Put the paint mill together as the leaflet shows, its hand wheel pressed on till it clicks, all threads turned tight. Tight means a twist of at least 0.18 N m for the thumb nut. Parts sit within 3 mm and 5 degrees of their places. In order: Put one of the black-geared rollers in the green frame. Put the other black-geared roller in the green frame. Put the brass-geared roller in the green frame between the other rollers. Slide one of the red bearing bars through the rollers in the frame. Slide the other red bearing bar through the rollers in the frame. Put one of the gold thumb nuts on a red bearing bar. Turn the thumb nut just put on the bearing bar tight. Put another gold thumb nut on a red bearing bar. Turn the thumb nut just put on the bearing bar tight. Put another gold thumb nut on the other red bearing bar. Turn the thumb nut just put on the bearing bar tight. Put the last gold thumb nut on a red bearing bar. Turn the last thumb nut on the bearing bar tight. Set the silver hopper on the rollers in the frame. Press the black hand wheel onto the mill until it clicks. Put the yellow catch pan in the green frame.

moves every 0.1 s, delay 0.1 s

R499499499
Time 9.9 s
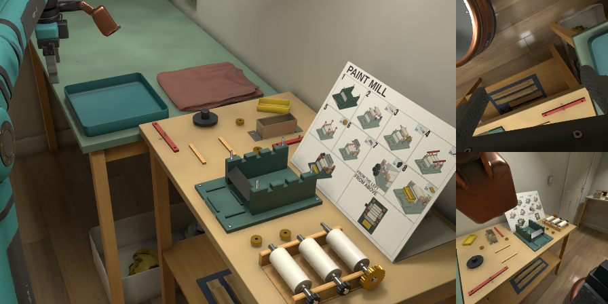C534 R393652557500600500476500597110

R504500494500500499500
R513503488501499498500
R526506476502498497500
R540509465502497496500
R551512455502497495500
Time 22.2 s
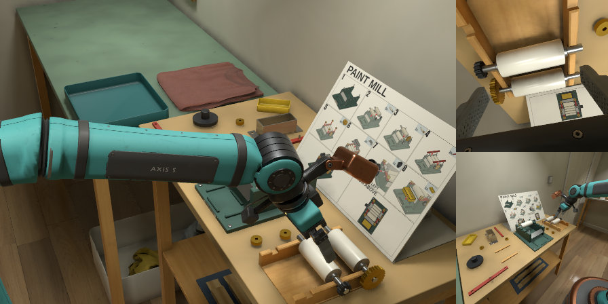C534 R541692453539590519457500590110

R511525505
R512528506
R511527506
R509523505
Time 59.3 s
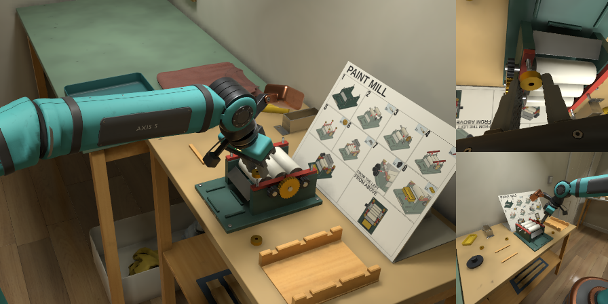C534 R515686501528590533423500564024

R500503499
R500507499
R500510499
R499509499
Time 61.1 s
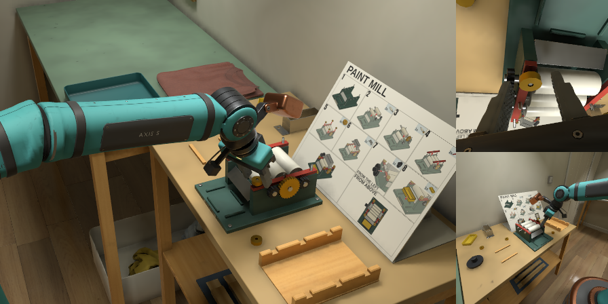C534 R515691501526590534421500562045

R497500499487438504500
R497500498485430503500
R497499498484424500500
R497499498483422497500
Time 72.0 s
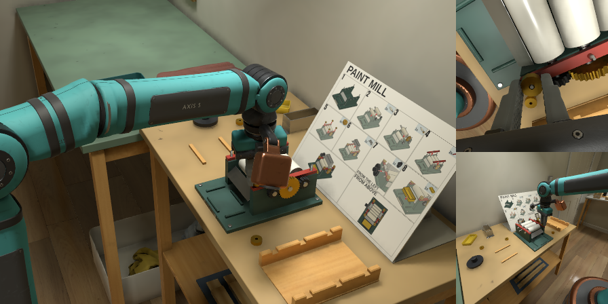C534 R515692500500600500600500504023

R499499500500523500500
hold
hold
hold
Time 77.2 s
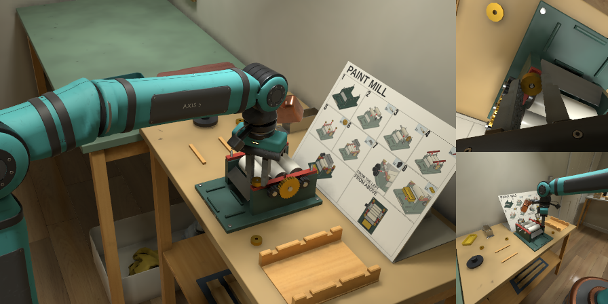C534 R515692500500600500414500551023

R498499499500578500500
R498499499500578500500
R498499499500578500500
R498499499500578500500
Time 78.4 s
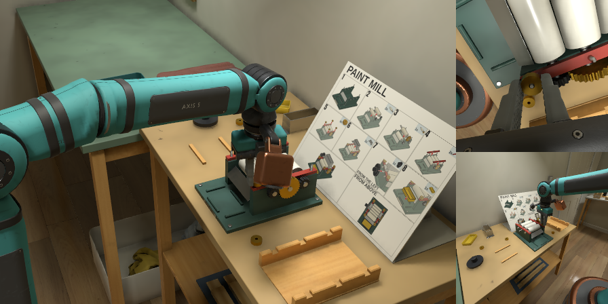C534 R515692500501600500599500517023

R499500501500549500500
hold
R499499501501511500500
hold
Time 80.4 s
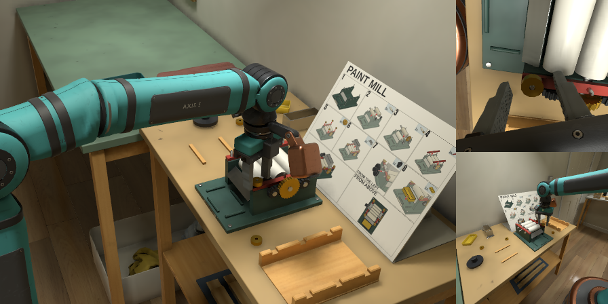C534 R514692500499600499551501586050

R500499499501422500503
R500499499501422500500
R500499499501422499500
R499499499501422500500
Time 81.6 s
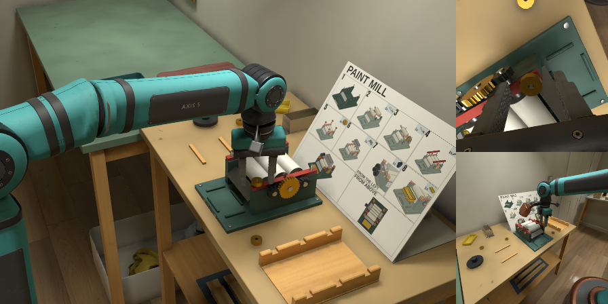C534 R514692500500600500402500480041

R500499499500484501470
hold
R499499499500515501500
R499499499500538500500
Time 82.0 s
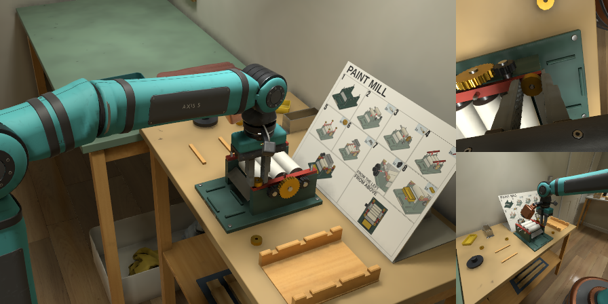C534 R515692500500600500409500459023

R499499499500559500500
R499499499500571500500
R499499499500575500500
R499499499500577500500
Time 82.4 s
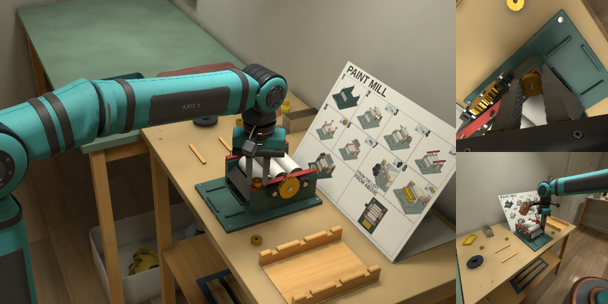C534 R515692500500600500401500515023

R499499499500577500500
R498499499500578500500
R498499499500578500500
R498499499500578500500
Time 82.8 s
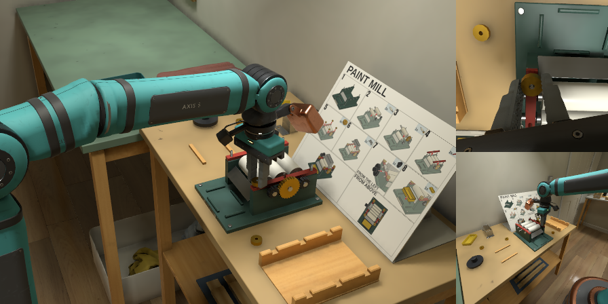C534 R515692500500600500451500587023

R498499499500578500500
R498499499500578500500
R498499499500578500500
R498499500500578500500
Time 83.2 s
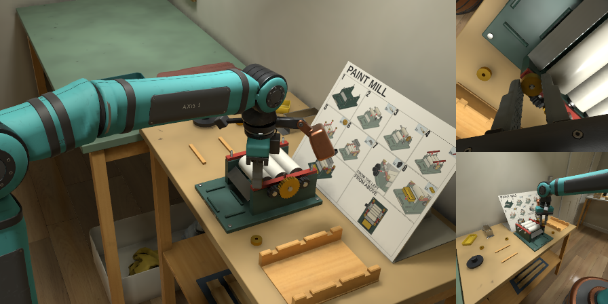C534 R515693500500600500520500598023

R498499500500578500500
R498499500500578500500
R498499500500578500500
R498499500501578500500
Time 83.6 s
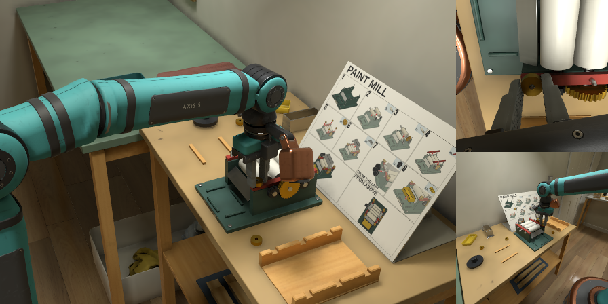C534 R515693500500600500585500553023

R499499500501578500500
R499499500501577500500
R499499500501569500500
R499499500500559501500
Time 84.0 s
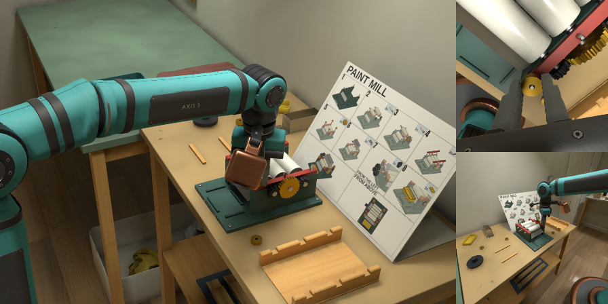C534 R515693500501600500597499476023

R499499500500542501500
R498499499
hold
R498499499
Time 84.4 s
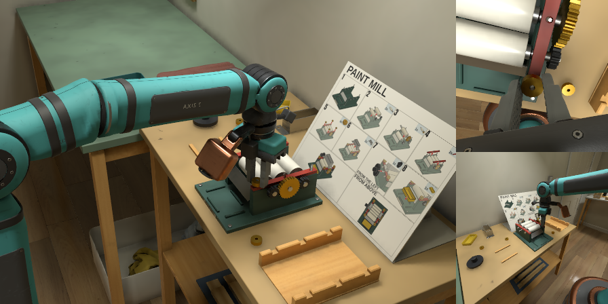C534 R515693500500600500577500437025

hold
hold
R498499499500500500513
hold
hold
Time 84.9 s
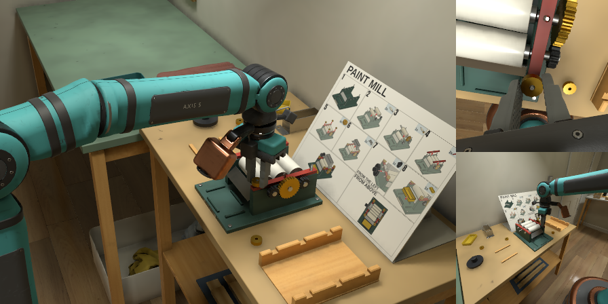C534 R515693500500600500577500436028

hold
R500498499
R500491499
R500482499501499500500
R499476497501489498500
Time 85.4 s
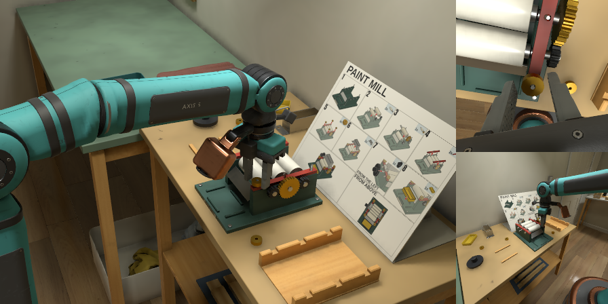C534 R514692500500600499577500436038

R499474494501477496503
R498480490500463494500
R498489486499454492500
R497497482498448491500
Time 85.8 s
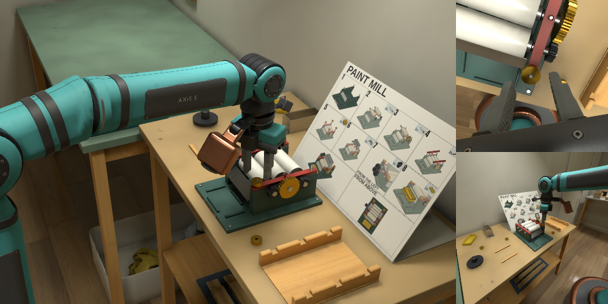C534 R514685499503600501589497455041

R497502480498446490500
R496505480497445490500
R497507480496445490500
R496507480495445489500
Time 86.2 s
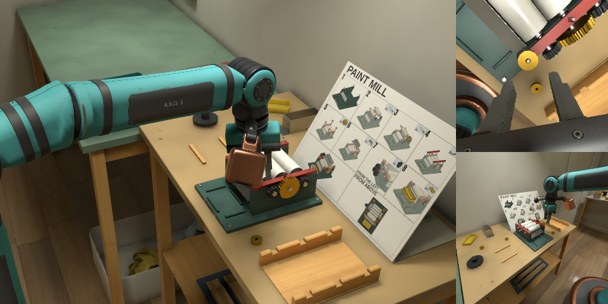C534 R514686494511599503599489503041

R497507480494445489503
R496507480493445489500
R496507480492445488500
R496507480492445488500
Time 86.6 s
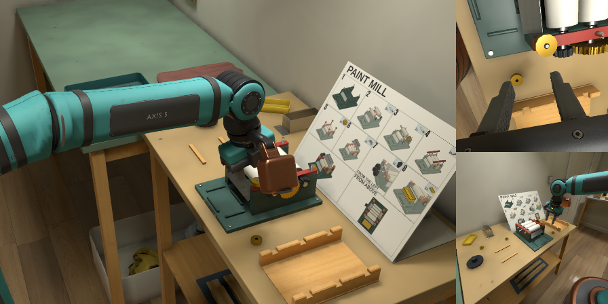C534 R513688488519598506580481557044

R496507480491445487500
R496506480490446486500
R496507481490446486500
R496510481489446485500
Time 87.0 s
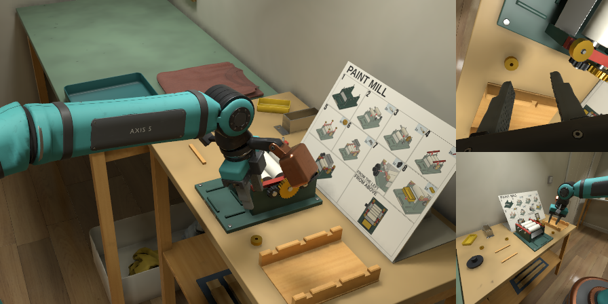C534 R512691483527596511533480592044

R497515482489447485503
R499529486489451486500
R502543489490457487500
R505548495493468490500
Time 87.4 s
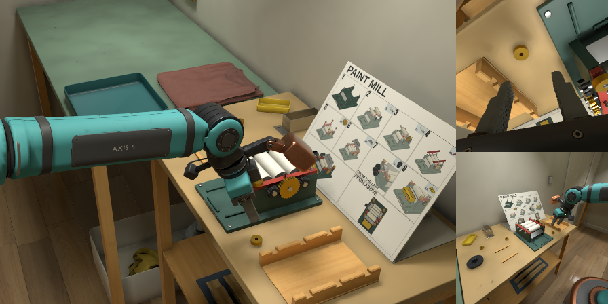C534 R512696477534592518471492595047

R507546500496480494494
R508538503
R508531504
R506521504
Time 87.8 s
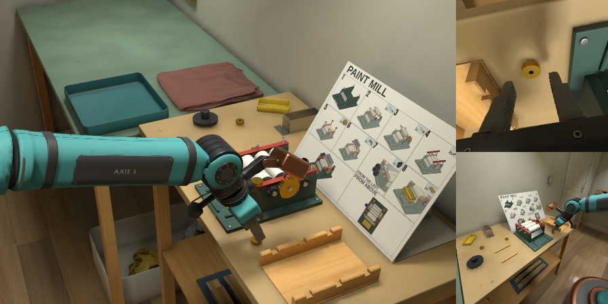C534 R514710477536591521450499587041

hold
R501504501500500499500
hold
hold
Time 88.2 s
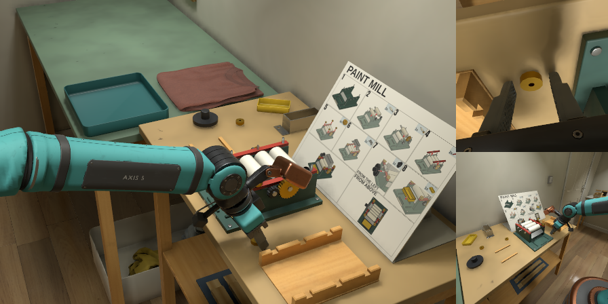C534 R515714478536591521450500587041

hold
R499499499500500500460
hold
hold
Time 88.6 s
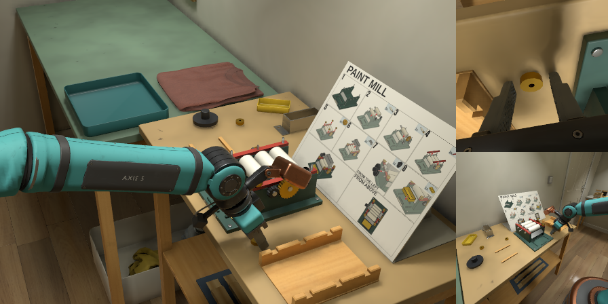C534 R515715478536591521450500587039

hold
R500498500
R503491500
R508482501
R521469502500499500500
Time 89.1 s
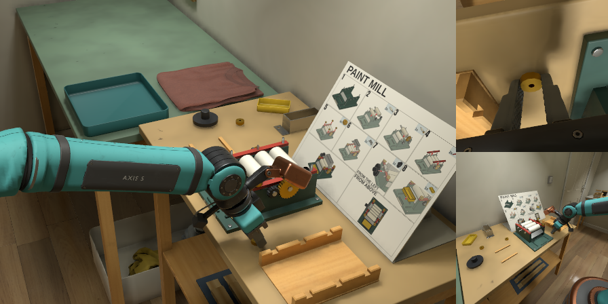C534 R515714477536591521450500587023

R536459504500498500500
R548452510500497500500
R555450518500497500500
R554451531500497500500
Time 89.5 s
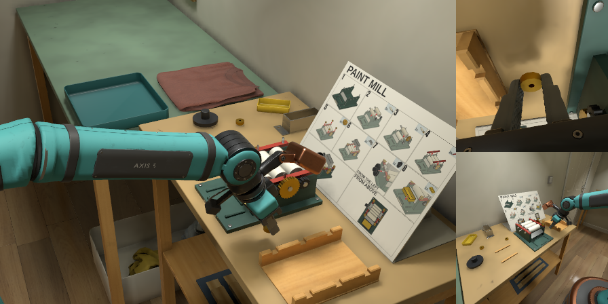C534 R524704479535591521449500586023

R550455545500496499500
R543462558500496499500
R536468567500496499500
R529475571
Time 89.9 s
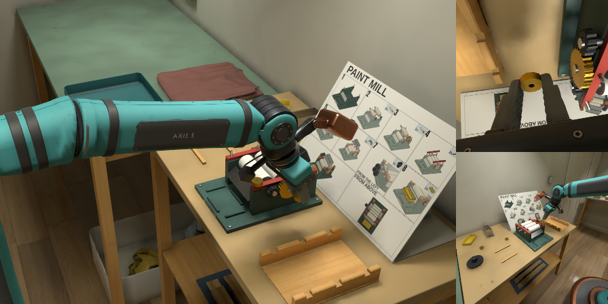C534 R540691490534591522445500584023

R522481570501497500500
R514492557
R506502541501498500500
R501506523
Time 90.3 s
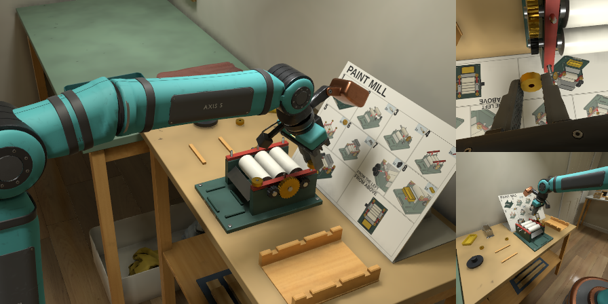C534 R548685511534591523443500582023

R499505510
R499502503
hold
hold
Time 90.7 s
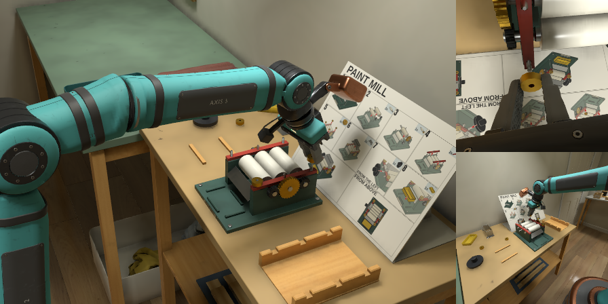C534 R548686517534591524442500582023

hold
R499500498
R499502498
R499506498
R499509499
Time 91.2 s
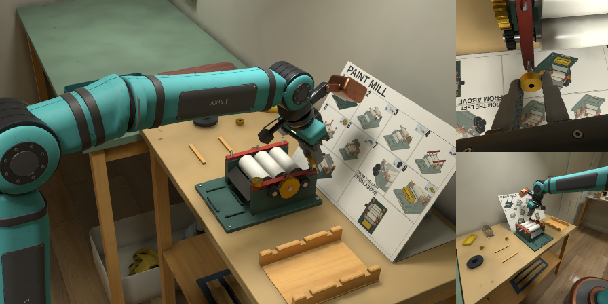C534 R548687517534591524442500582023

R499508499
hold
hold
hold
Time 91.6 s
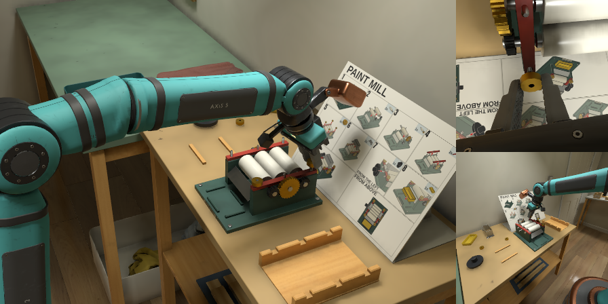C534 R548690517534591524442500582023

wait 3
R500502499
R500505499500500499517
hold
R499503499
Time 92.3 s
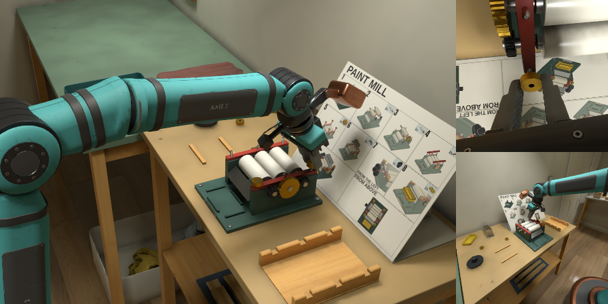C534 R548690517534591524442500582023

hold
R499499499500497500505
R499499500499484502500
R498499500497468503500
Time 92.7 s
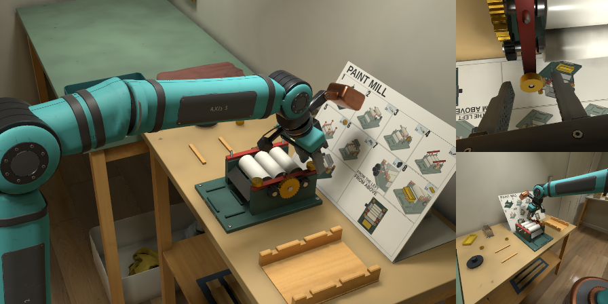C534 R548692517534591524441501581045

R498499500496453504500
R497499499495443504500
R497498499494437504500
R497498499493433503500
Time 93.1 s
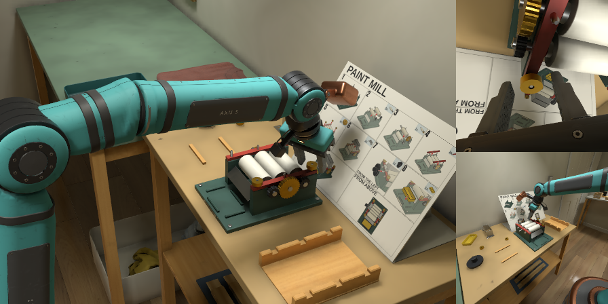C534 R548692517520593531415501553045

R497498499492430502500
R497498498492428500500
R498498497492427499500
R498498497492427497500
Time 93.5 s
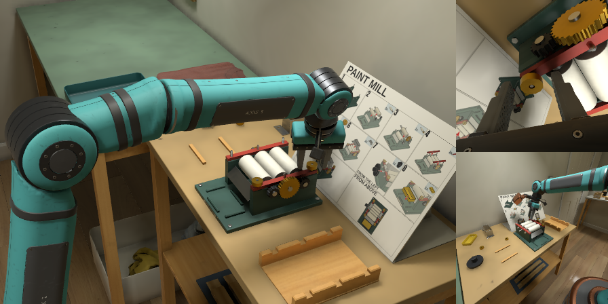C534 R547692517495596527403501476045

R499498497493427496500
R499498498493427494500
R500498498495427494500
R500498498497427495500
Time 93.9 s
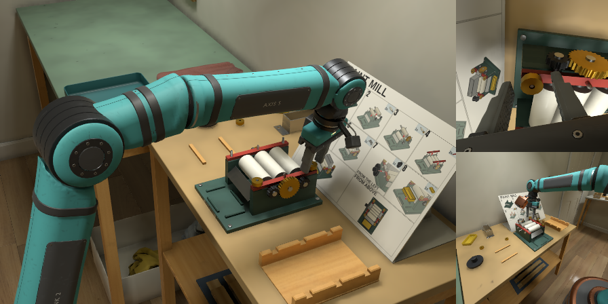C534 R547692516485598514438501421045

R500498498498429498500
R499499498499436499500
R499499499499448500460
R499498498499466500460
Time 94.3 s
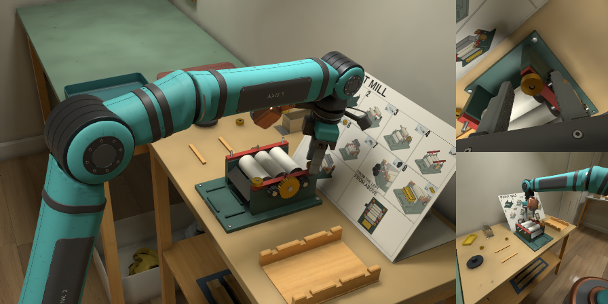C534 R547692516485599498515501401045

R499498499499481500463
hold
R499499499500504500500
R499499499500528500500
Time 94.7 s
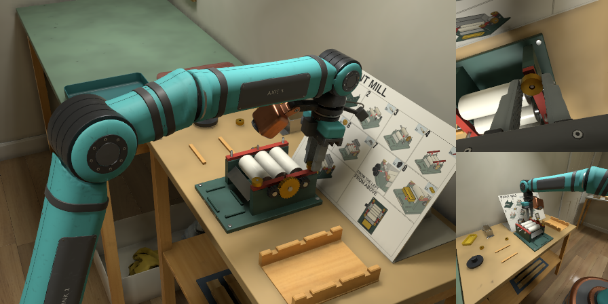C534 R547692516486599494537500407025

R499499499500551500500
R499499499500569500500
R499499499500577500500
R499499499500580500500
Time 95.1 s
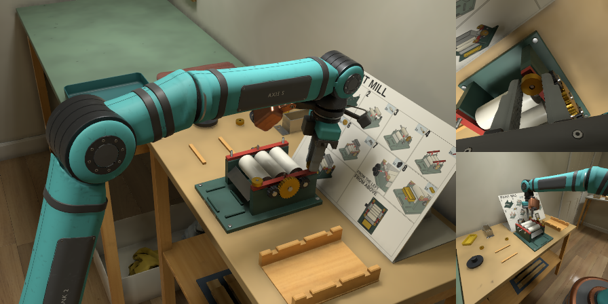C534 R547692516485599500499500400024

R499499499500581500500
R499499499500581500500
R499499499500580500500
R500499499501578500500
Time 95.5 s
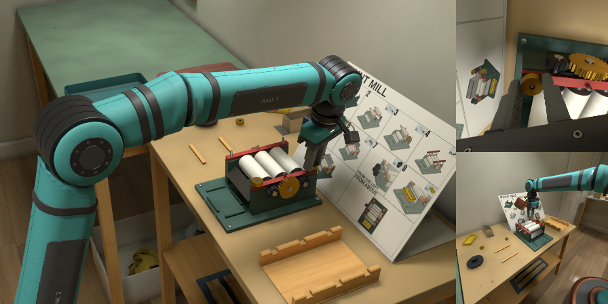C534 R547692516490599511425500434024

R500499499501576500500
R500499499500575499500
R500499499500573499500
R499499499500572499500
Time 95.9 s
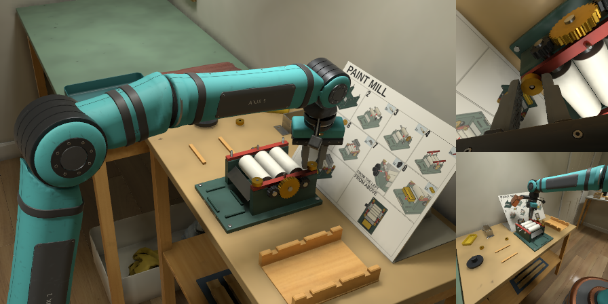C534 R547692516501599515400500508024

R499499499500572499500
R499499499500572499500
R500499499500572499500
R500499499500571499500
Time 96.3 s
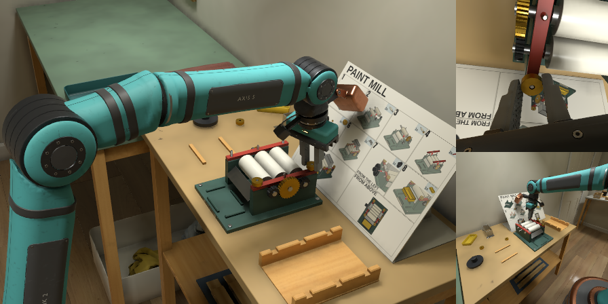C534 R547692516512599509440500580024

R500499499500571499500
R500499499500572499500
R499499499500573499500
R499499499500575500500
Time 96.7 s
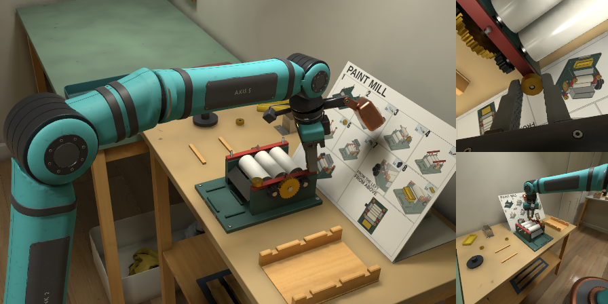C534 R547692516515599500501500600024

R499499499500576500500
R499499499500578500500
R499499499500580500500
R499499499500581500500
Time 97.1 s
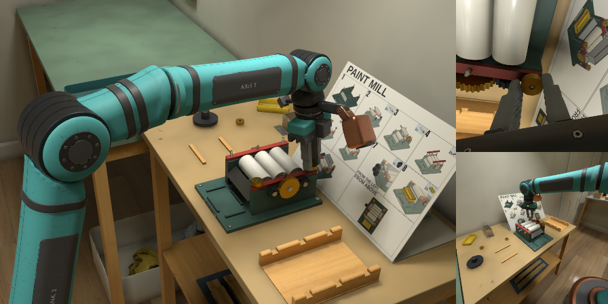C534 R547692516511599489571500570024

R499499499500581500500
R499499499500581500500
R499499499500581500500
R499499499500571500500
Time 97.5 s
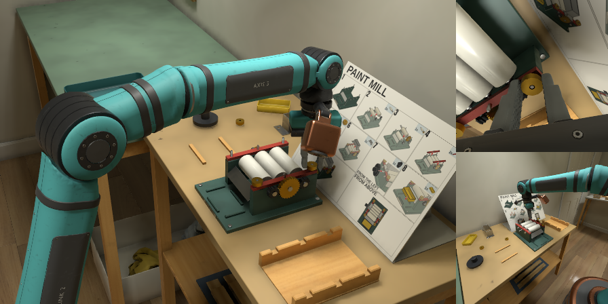C534 R547692516497599485599500483024

R499499499500549500500
hold
hold
hold
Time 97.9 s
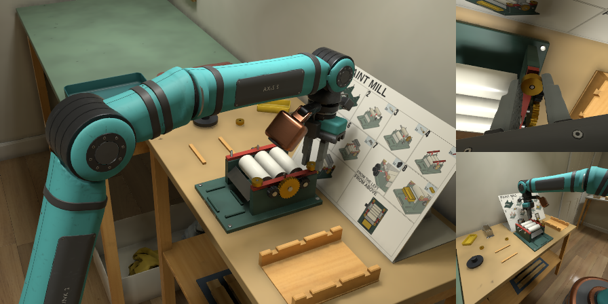C534 R547692516490599488578500438024

hold
hold
R499499499500500500510
hold
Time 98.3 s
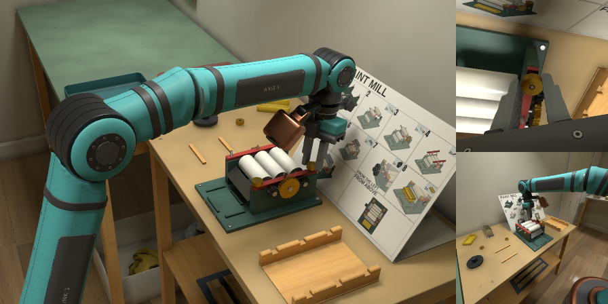C534 R547692516490599488576500435030

hold
hold
R500498498500489500505
R500498498500467500500
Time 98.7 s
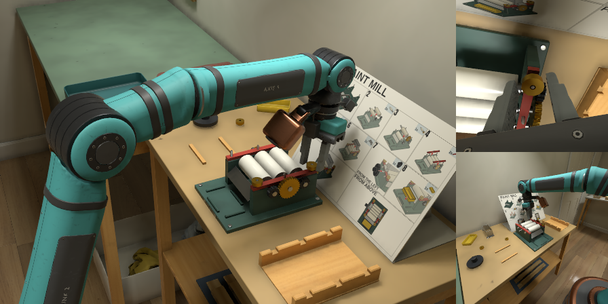C534 R547692516490599488577500436039

R500498499500445500505
R499498499500429500500
R499498499500422500505
R499498499500419499500
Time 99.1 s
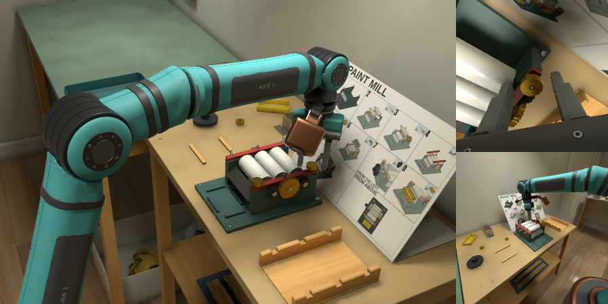C534 R547692516497599485599501483049

R500498499500418499500
R500499499500419499500
R500498499500420499500
R499498499500422499500
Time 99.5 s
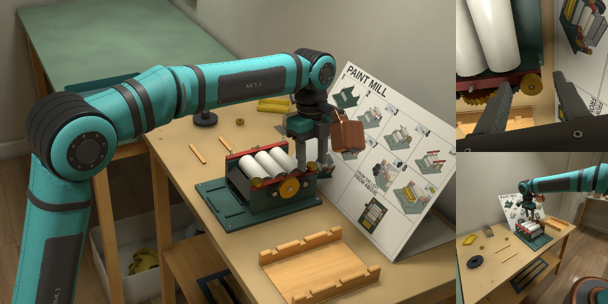C534 R547692516509599488578500562049

R499498499500424499503
R499498499500426499500
R500499499500427499500
R500499499501428500500
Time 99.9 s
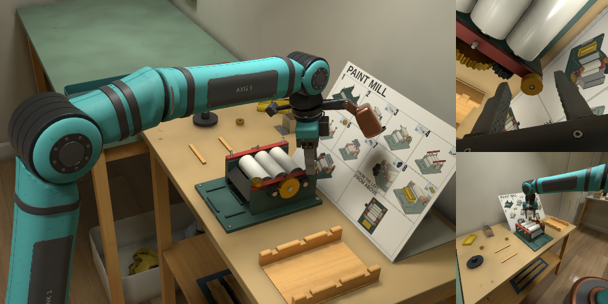C534 R547692516515599499501501600052

R499499499501428500500
R499498499501428500500
R499498499501428500500
R499498499501428500500
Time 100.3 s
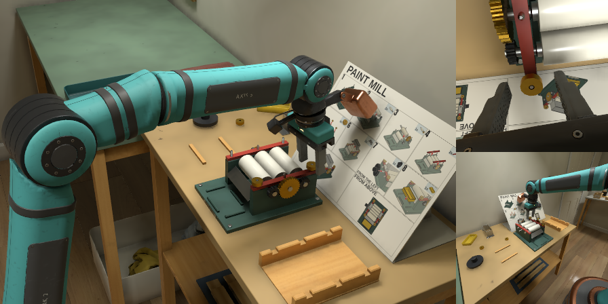C534 R547692516512599509439500580052

R499499499501428500500
R499499499501427500500
R499499499501426500500
R499498499501425500500
